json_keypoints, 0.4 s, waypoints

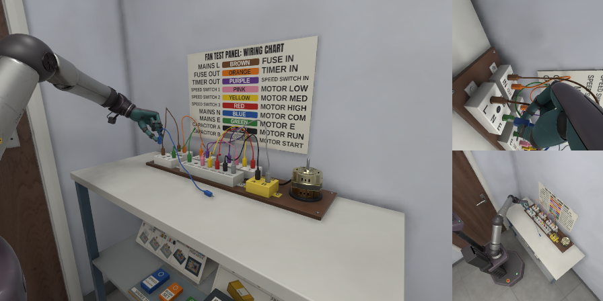R 645 204 125, 2 -66 -75, 100 -1 4, 1, tips 15 35 125, 16 58 126, 7 45 63, -10 43 56, -22 42 51. Base. Camera 107 -543 302, 77 59 -25, 60 -80 0
{"arm": {"points": [642.5, 284.1, 214.5, 634.8, 204.5, 124.4, 655.6, 204.3, 125.3], "thumb": [15.3, 35.3, 124.6], "index": [15.8, 57.6, 125.6], "middle": [6.8, 44.7, 63.1], "ring": [-10.0, 43.0, 55.8], "little": [-21.7, 41.6, 51.0]}, "base": [0.0, 0.0, 0.000]}

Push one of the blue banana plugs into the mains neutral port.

{"arm": {"points": [669.8, 283.3, 174.0, 662.4, 195.0, 92.5, 682.4, 194.9, 93.3], "thumb": [16.1, 48.2, 120.2], "index": [17.7, 46.1, 121.4], "ring": [-10.2, 43.3, 55.5], "little": [-21.0, 40.8, 51.9]}, "base": [-0.1, 0.1, 0.000]}
